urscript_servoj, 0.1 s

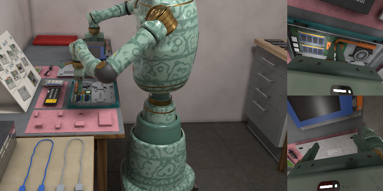R joints 38 79 -46 127 105 -102 -13, 349 -365 891, -1 -1 -100, -100 1 1, 110. L joints 57 24 -71 103 96 -121 -69, 420 78 827, 0 -1 -100, -2 -100 1, 7. Torso joints 319. Base. Camera 343 1557 1446, -15 -91 -40, -99 14 5
servoj([0.6591, 1.3731, -0.7952, 2.2106, 1.8270, -1.7832, -0.2329]) # right
rq_move(0) # right
servoj([1.0016, 0.4145, -1.2363, 1.7966, 1.6730, -2.1034, -1.2099]) # left
rq_move(239) # left
set_torso([0.319])
set_base([0.000, 0.000, 0.0000])

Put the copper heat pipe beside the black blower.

servoj([1.0012, 0.4132, -1.2360, 1.7932, 1.6720, -2.1025, -1.2124]) # left
rq_move(205) # left
